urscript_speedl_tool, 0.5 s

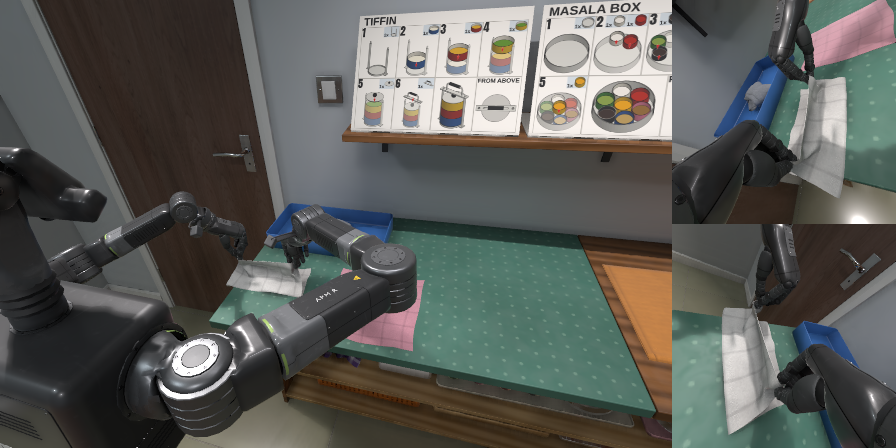R -166 660 799, 0 100 0, -55 0 84, 0, tips 16 42 124, 23 53 126, 4 44 124, -12 47 122, -28 49 109. L -348 660 855, -1 100 0, -92 -1 -39, 0, tips 17 -47 123, 26 -50 126, 4 -45 124, -12 -47 122, -27 -49 109. Base. Camera 1509, -4 55 83, 100 7 0

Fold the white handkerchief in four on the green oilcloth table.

speedl(in_tool([-0.044, 0.039, 0.070, 0.17, 0.01, 0.01]), a=5) # right
rq_move(255) # right
set_thumb([0.000, 0.000, 0.000]) # right
set_index([0.000, 0.000, 0.000]) # right
set_middle([0.000, 0.000, 0.000]) # right
set_ring([0.000, 0.000, 0.000]) # right
set_little([0.000, 0.000, 0.000]) # right
speedl(in_tool([-0.050, -0.044, 0.070, -0.17, 0.02, -0.01]), a=5) # left
rq_move(255) # left
set_thumb([0.000, 0.000, 0.000]) # left
set_index([0.000, 0.000, 0.000]) # left
set_middle([0.000, 0.000, 0.000]) # left
set_ring([0.000, 0.000, 0.000]) # left
set_little([0.000, 0.000, 0.000]) # left
set_base([0.000, 0.000, 0.000])
